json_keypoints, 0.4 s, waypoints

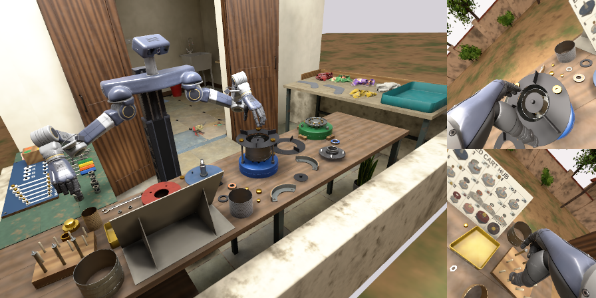R 503 -522 245, 0 0 -100, 99 12 0, 38, tips 15 9 125, 15 82 126, 6 43 75, -10 40 66, -22 39 60. L 472 343 270, 0 0 -100, -100 0 0, 96, tips 15 12 123, 21 -106 124, 4 -106 125, -13 -107 122, -28 -104 102. Base. Camera 1466 -424 782, -77 44 -47, 54 84 -9
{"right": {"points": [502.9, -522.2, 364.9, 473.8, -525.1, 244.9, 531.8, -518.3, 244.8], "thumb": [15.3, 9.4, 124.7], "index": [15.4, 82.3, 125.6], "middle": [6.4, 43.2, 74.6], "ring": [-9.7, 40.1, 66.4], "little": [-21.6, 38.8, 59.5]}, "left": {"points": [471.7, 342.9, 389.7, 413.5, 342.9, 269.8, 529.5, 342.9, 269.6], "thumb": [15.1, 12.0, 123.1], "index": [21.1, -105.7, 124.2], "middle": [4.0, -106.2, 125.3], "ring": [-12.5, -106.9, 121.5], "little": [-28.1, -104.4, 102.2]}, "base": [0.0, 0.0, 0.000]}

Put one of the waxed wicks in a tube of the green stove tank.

{"right": {"points": [515.2, -544.0, 281.5, 497.6, -547.6, 161.4, 533.1, -539.1, 161.5], "thumb": [15.2, 25.1, 124.7], "index": [15.4, 69.0, 125.6], "middle": [6.5, 43.2, 74.5], "ring": [-9.6, 40.2, 67.1], "little": [-21.4, 38.8, 59.4]}, "left": {"points": [471.6, 343.2, 389.6, 413.4, 343.2, 269.7, 529.4, 343.2, 269.6]}, "base": [-0.1, 0.0, 0.000]}
